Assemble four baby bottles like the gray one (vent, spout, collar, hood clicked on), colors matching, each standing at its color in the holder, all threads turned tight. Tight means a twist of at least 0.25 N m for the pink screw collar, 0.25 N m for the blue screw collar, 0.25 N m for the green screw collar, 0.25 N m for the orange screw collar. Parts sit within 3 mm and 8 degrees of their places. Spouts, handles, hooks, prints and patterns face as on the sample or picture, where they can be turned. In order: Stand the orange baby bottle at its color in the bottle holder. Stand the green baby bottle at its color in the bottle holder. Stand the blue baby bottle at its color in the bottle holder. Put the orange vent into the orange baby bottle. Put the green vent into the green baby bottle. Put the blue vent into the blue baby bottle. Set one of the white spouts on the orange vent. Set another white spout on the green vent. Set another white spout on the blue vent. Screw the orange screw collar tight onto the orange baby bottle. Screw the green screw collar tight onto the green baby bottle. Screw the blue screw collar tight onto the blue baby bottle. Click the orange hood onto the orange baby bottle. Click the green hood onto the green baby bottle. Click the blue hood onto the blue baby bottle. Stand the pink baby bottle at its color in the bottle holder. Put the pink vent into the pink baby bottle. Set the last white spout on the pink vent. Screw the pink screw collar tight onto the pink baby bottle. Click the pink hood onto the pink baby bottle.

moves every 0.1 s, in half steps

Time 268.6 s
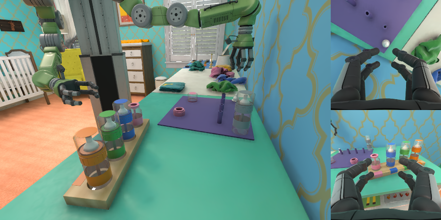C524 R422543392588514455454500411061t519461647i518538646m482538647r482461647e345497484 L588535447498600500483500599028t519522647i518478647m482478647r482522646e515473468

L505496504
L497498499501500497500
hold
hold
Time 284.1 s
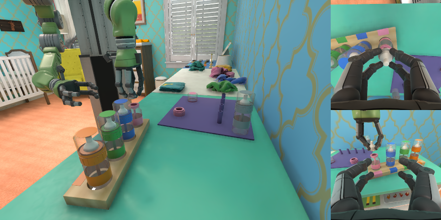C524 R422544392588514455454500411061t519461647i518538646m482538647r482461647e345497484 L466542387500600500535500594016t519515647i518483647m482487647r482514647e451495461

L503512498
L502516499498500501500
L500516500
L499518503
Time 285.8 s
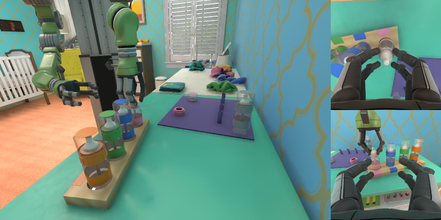C524 R422544392588514455454500411061t519461647i518538646m482538647r482461647e345497484 L467549386500600499535501594026t519521647i518479647m482480646r482521646e451498461

hold
R514510500500496500500 L501476502
R532524498500490500500 L503450505t500503500i500497500m500497500r500503500
R543532496500486500500 L511430510500494500500t500508500i500492500m500492500r500509500
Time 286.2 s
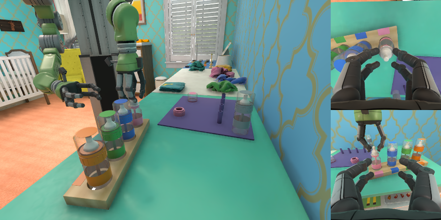C524 R425546392590513458457500410061t519461647i518538646m482538647r482461647e346499481 L467544386500600499535501594029t519522647i518478647m482478646r482522646e451496461

R547536496500484500500 L521430517500488500500t500512500i500488500m500488500r500513500
R550538496500484500500e513510468 L545454533500478500500e510482512
R550538496498484501500 L566490547502466499500r500506500
R550540496500482500500 L576528555502462499500
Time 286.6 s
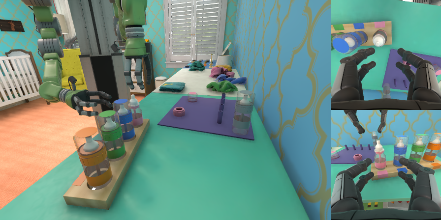C524 R436554391594513468467500405061t519461647i518538646m482538647r482461647e351504470 L476535393500600499520501598051t519534647i518467647m482467646r482534646e453492464

R551538493501482502500 L578548554500462500500
R552540495501484502500 L578564554500460500500
R549536495498484501500 L577566553502460499500
R541532497500486500500 L575566554502462499500
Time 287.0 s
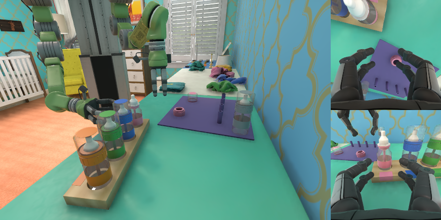C524 R447563390597513479479500402061t519461647i518538646m482538647r482461647e358507457 L492547404500600500492500600053t519534647i518466647m482466646r482534646e455498470

R532524498501490502500 L575564554501464497500
R516514499501494502500 L570564553499464498500
R504504500 L562562548499468498500
L545552533501476497500
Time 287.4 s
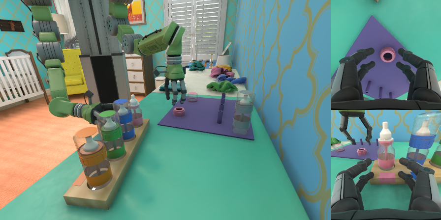C524 R451566389598514485484500401061t519461647i518538646m482538647r482461647e362507451 L507561414499600500467500594053t519534647i518466647m482466646r482534646e457503472

L525540520501486497500
L510522508
hold
hold
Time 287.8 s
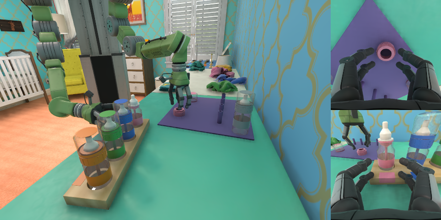C524 R451566389598514485484500401061t519461647i518538646m482538647r482461647e362507451 L511567416500600500461500592053t519534647i518466647m482466646r482534646e458505473

hold
hold
hold
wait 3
L496510500
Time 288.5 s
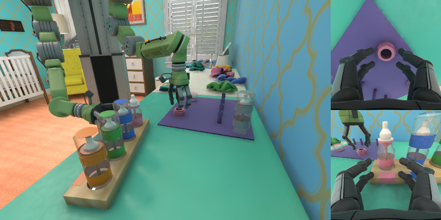C524 R451566389598514485484500401061t519461647i518538646m482538647r482461647e362507451 L511567416501600500461500592053t519534647i518466647m482466646r482534646e458505473

L496522500
L497528502
L498526501498498501500t500497500i500503500m500503500r500497500
L498522501t500495500i500505500m500505500r500495500
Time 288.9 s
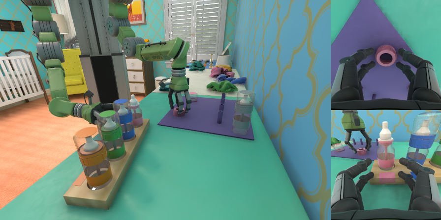C524 R451566389598514485484500401061t519461647i518538646m482538647r482461647e362507451 L511573416500600500460500592051t519533647i518467647m482467646r482533646e458506473

L498518501i500505500
L497510502500500500500t500495500i500505500m500505500r500495500
Lt500495500i500505500m500505500r500495500
Lt500495500i500506500m500505500r500495500
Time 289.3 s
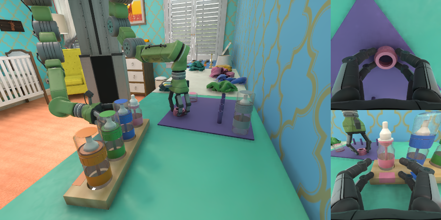C524 R451566389598514485484500401061t519461647i518538646m482538647r482461647e362507451 L510575416500600500460500592040t519528647i518471647m482471647r482529647e458507473

Lt500499500i500502500m500501500r500498500
Lt500490497i500515495m500515496r500485496
Lt499481493i500528489m500528490r500472490
Lt499474489i500537483m500536484r500464484
Li500534485
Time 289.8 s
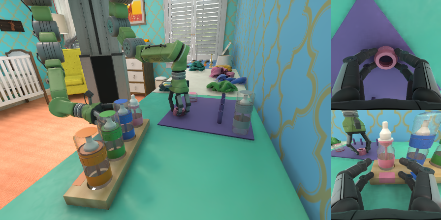C524 R451566389598514485484500401061t519461647i518538646m482538647r482461647e362507451 L510575416500600500460500592035t519525646i518475646m482474646r482526646e458507473

Lt499476491
hold
L498494501t499477491
L497478499500498500500
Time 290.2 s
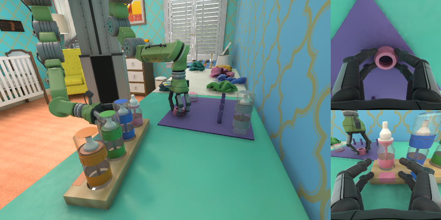C524 R451566389598514485484500401061t519461647i518538646m482538647r482461647e362507451 L510574416500600500460500592034t519525646i518475646m482474646r482526646e458507473

L490458495500494500500
L473440484500486500500
L458434475500476500500e491480497
L446436468500468500500e490480495
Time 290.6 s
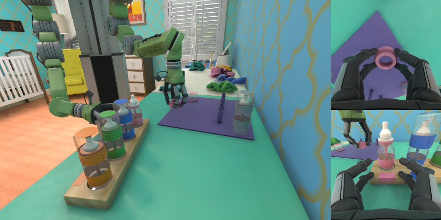C524 R451566389598514485484500401061t519461647i518538646m482538647r482461647e362507450 L506564413500600500451500587034t519525646i518475646m482474646r482526646e456503473

Re498504504 L441442464500466500500e490478492
L440446463501464502500
L440446463501464502500
L440446463498464501500
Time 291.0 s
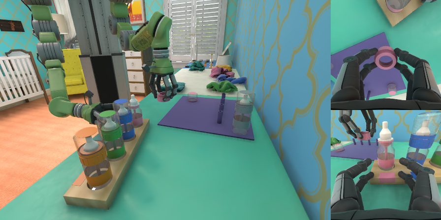C524 R451566389598514485484500401061t519461647i518538646m482538647r482461647e362508451 L494552405500600500431500572034t519525646i518475646m482474646r482526646e454498471

L440446463498464501500
L440446463500464500500
L440448463501464502500e495474477
L440450463499464503500e495484474
